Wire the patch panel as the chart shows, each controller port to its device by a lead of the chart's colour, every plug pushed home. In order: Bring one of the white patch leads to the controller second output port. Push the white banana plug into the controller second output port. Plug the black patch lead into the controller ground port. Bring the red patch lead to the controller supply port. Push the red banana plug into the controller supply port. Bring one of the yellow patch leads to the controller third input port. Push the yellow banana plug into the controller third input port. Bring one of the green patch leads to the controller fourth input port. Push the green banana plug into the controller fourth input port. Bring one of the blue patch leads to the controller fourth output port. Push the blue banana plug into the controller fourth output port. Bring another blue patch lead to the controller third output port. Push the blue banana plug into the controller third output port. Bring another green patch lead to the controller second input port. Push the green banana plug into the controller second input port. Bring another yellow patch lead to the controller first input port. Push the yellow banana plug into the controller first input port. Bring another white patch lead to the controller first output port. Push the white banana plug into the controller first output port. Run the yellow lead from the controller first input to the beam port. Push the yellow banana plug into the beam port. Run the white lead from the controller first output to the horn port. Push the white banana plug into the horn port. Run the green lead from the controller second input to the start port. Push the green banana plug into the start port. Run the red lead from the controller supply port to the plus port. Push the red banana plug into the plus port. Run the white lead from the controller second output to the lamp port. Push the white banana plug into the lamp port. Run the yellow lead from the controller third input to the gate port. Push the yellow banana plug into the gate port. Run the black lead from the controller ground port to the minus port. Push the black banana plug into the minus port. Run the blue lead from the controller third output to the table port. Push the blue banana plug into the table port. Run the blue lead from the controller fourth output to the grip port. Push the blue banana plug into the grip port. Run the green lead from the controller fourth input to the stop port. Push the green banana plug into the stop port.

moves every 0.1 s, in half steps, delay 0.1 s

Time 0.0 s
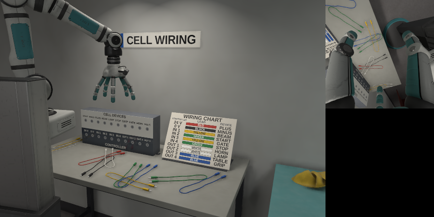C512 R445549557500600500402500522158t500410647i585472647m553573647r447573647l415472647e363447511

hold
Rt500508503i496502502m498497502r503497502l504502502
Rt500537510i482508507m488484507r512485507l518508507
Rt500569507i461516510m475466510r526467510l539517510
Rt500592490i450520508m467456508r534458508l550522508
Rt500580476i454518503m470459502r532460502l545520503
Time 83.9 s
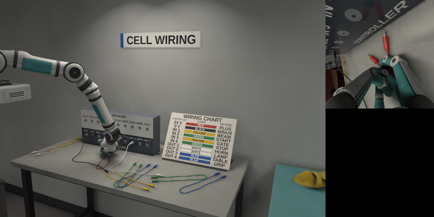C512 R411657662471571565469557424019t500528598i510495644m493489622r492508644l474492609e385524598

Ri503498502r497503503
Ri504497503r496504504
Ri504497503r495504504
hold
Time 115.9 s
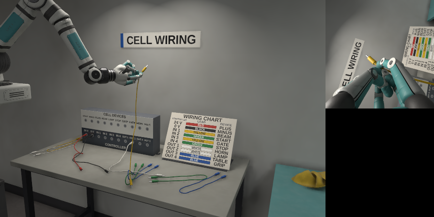C512 R471525599583500556467581549016t500529598i504494642m493489622r494502642l474492609e362441560

R496430499
R498426501
R498426501
R498452499
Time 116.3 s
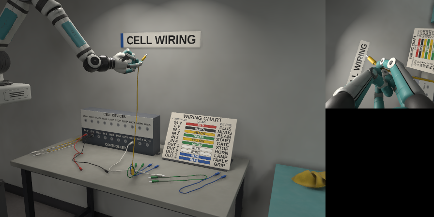C512 R471510599583500556467580549016t500528598i504494642m493489622r494502642l474492609e352434559

R498482499
hold
hold
hold
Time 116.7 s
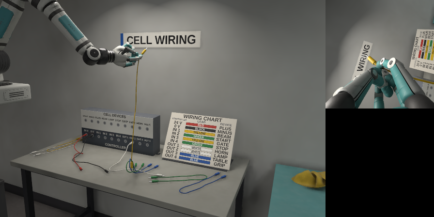C512 R471504599583500556467580549016t500529598i504494642m493489622r494502642l474492609e348431559

hold
hold
hold
hold
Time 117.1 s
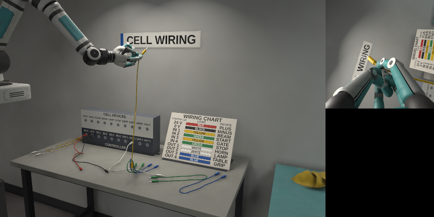C512 R471504599583500556467580549016t500528598i504494642m493489622r494502642l474492609e348431559

hold
hold
hold
hold
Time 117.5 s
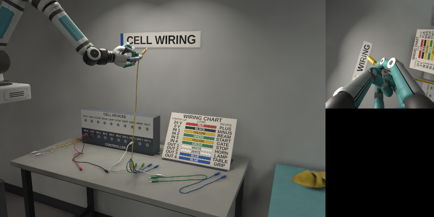C512 R471504599583500556467580549016t500528598i504494642m493489622r494502642l474492609e348431559

R500494485
R502490472
R504486457
R504484446
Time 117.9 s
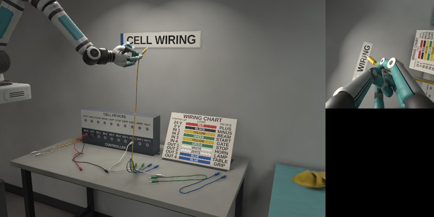C512 R472503596583500556467580549016t500529598i504494642m493489622r494502642l474492609e348431558

R505482440
R504482438
R504482438
R505480440
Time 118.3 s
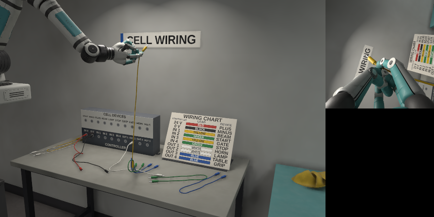C512 R473499582583500556467580549016t500528598i504494642m493489622r494502642l474492609e346431553

R505480442
R506482446
R505486455
R503490468
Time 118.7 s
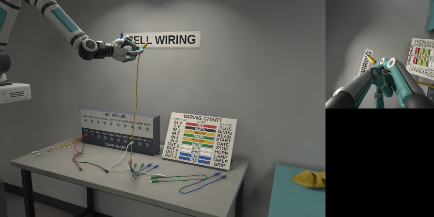C512 R475496569583500557467580549016t500529598i504494642m493489622r494502642l474492609e346431549

R499494484
hold
hold
hold
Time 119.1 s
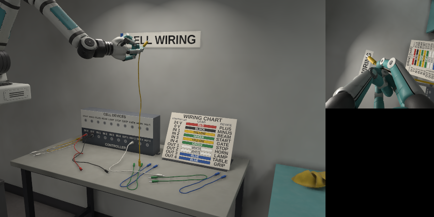C512 R475495566582500557467580549016t500528599i504494642m493489622r494502642l474492609e346431548

hold
hold
R497498503
hold
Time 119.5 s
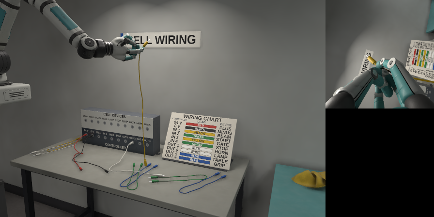C512 R475495566583500556467580549016t500529598i504494642m493489622r494502642l474492609e346431548

hold
hold
hold
hold
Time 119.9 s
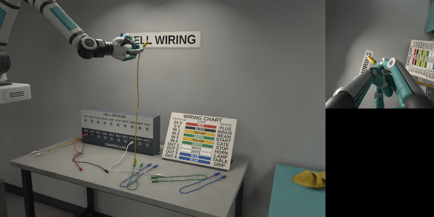C512 R475495567583500556467580549016t500528598i504494642m493489622r494502642l474492609e346431548

hold
hold
hold
hold
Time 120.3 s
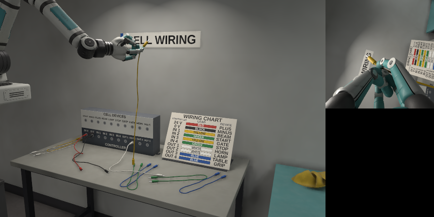C512 R475495567583500556467580549016t500529598i504494642m493489622r494502642l474492609e346431548

hold
hold
hold
hold
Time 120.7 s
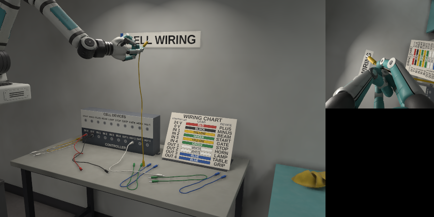C512 R475495567583500556467580549016t500528598i504494642m493489622r494502642l474492609e346431548

hold
hold
hold
hold
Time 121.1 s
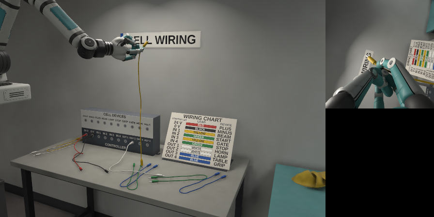C512 R475495567583500556467580549016t500528598i504494642m493489622r494502642l474492609e346431548

hold
hold
hold
hold
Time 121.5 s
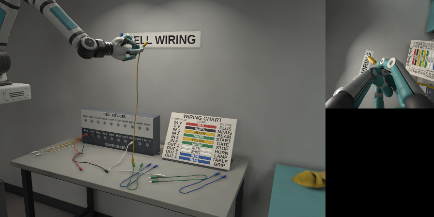C512 R475495567583500556467580549016t500529598i504494642m493489622r494502642l474492609e346431548

R490518507498500499500
R481536514
R483536514
R486526509500498500500
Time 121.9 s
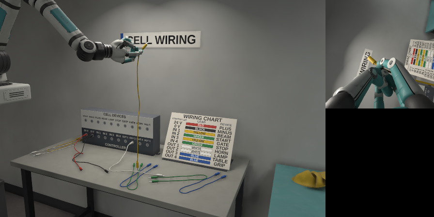C512 R473499568583500556467581548016t500528599i504494642m493489621r494502642l474492609e347431548

R491512505
R494504502
R493508504
R490518507
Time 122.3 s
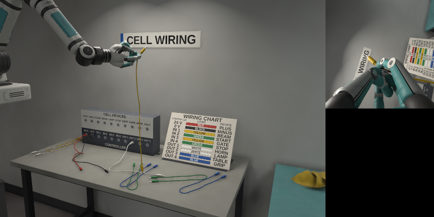C512 R472503569582500557467581548016t500529598i504494642m493489622r494502642l474492609e348432548

R485530511
R481542514
R485556513499496502500
R490566514495494506500
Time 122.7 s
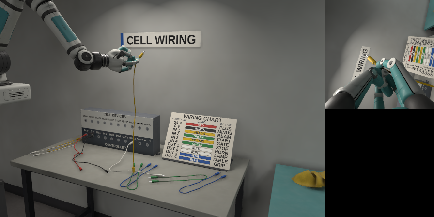C512 R469509571582500557467581548016t500528599i504494642m493489622r494502642l474492609e351434548

R478580532493492511500
R463590555490490514500
R451588573490488514500
R444582582489488512500
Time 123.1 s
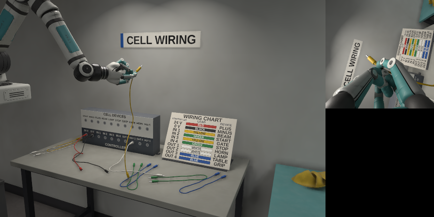C512 R465527578578509562458581542016t500529598i504494642m493489622r494502642l474492609e358438549

R438580584488488514500
R435576583488488514500
R432576579487488512500
R429578574487488512500
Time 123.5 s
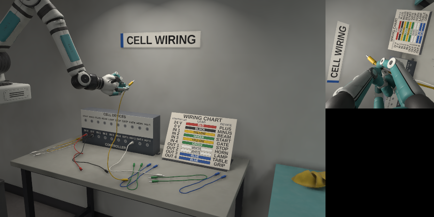C512 R452545596571522567447579531016t500528598i504494642m493489622r494502642l474492609e362441555

R425578569487488512500
R421578564487488512500
R418578561487488512500
R418580559487488512500
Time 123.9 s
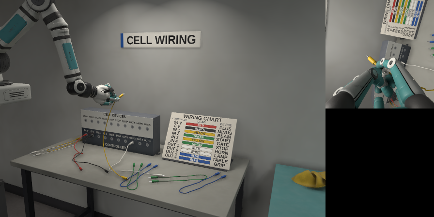C512 R436563612563534570438576518016t500529598i504494642m493489622r494502642l474492609e366445564

R422584559486488510500
R428588560486488510500
R437594559486488510500
R443596561486488510500
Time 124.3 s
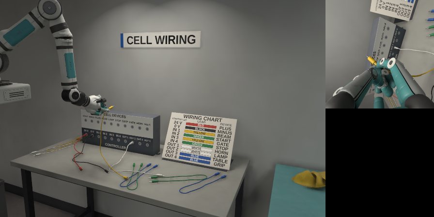C512 R419582625553546571431572505016t500528598i504495642m493489622r494502642l474492609e372453577

R450600561486488510500
R455602560485488511500
R460604560484488509500
R467604562486490509500
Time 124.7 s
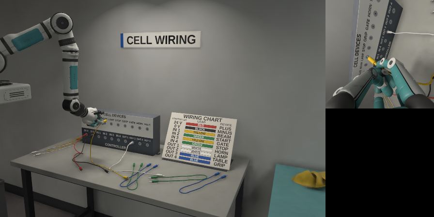C512 R408605639543558570426566491016t500528598i504495642m493489622r494502642l474492609e376467593

R476604566486490509500
R484600570483490507500
R496590570487490506500
R510576566491494505500
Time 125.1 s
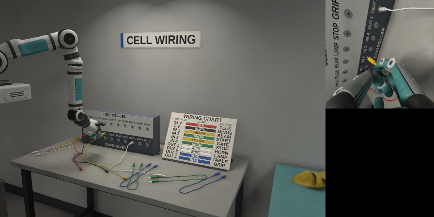C512 R403629654534568566423560478016t500529598i504495642m493489622r494502642l474492609e375485608

R516554552
R516534537498498501500
R510516518
hold
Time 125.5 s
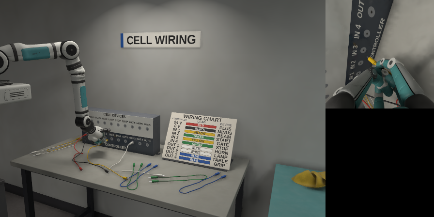C512 R405642666530571564423557473016t500528599i504495642m493489621r494502642l474492609e373497614

hold
hold
hold
hold
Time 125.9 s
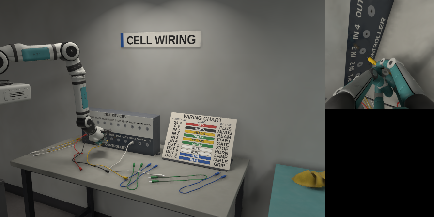C512 R406643667530571564423557473016t500529598i504495642m493489622r494502642l474492609e373498615

hold
R501498498
hold
hold
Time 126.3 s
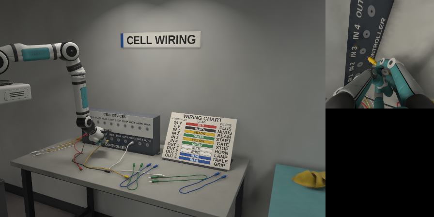C512 R406643667530571564423557473016t500528599i504495642m493489622r494502642l474492609e373498615

R499498496
hold
hold
hold
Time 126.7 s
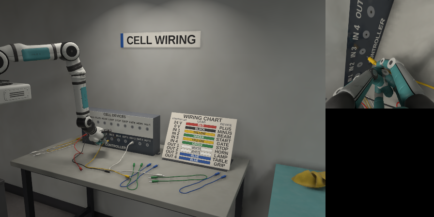C512 R406643666530571564423557473016t500529598i504495642m493489622r494502642l474492609e373498614

hold
hold
R507496510506508498500
R514494519510514497500
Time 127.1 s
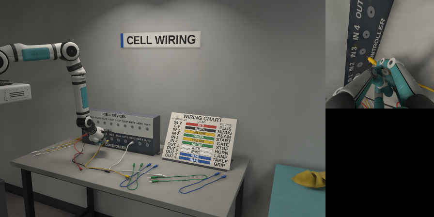C512 R406643666530571564423557473016t500528598i504495642m493489622r494502642l474492609e373498614

R509496514506510498500
hold
hold
hold
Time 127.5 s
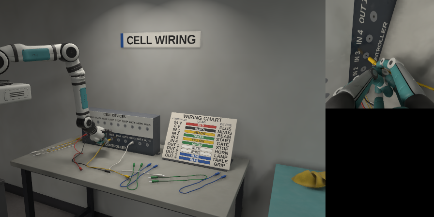C512 R408642670535568564422559480016t500529598i504495642m493489622r494502642l474492609e372499616

hold
R502498501
R504496505
R502498508
